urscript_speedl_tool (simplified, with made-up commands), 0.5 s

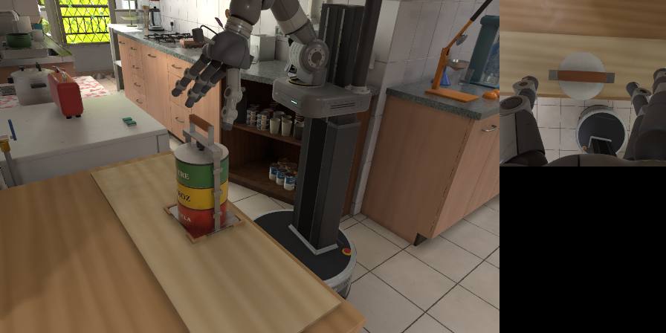R -86 253 763, -34 90 -25, -59 1 81, 150, tips 0 -87 177, 30 114 166, 0 86 178, -30 117 163. Camera 559, 2 46 89, 100 -4 0

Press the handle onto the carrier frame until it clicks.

speedl(in_tool([0.011, 0.000, -0.105, 0.00, 0.00, 0.00]), a=5)
rq_move(0)
set_thumb([0.000, -0.007, -0.003])
set_index([0.000, 0.007, -0.006])
set_middle([0.000, 0.000, 0.000])
set_ring([0.000, 0.006, -0.007])
